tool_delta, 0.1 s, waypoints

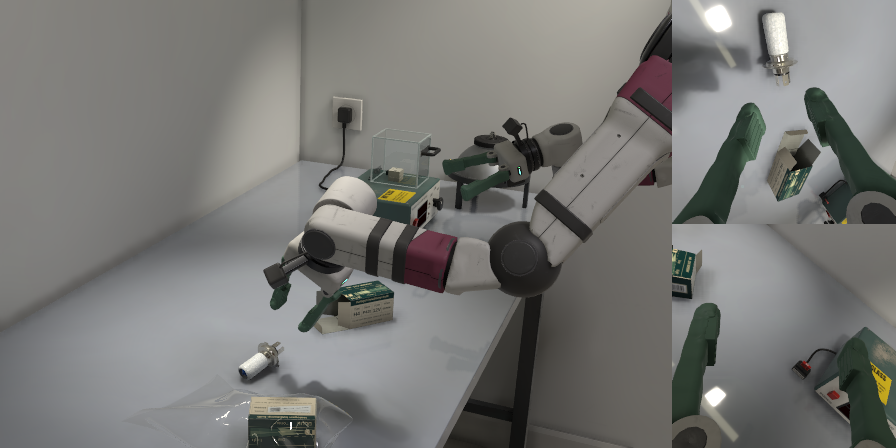R 242 467 1560, -94 32 -14, -19 -14 97, 100. L -44 540 1134, -32 87 38, -79 -46 39, 36. Camera 650, 1 34 94, 100 -3 0

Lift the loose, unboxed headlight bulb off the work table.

R500499500500500500500 L499502523505508512500
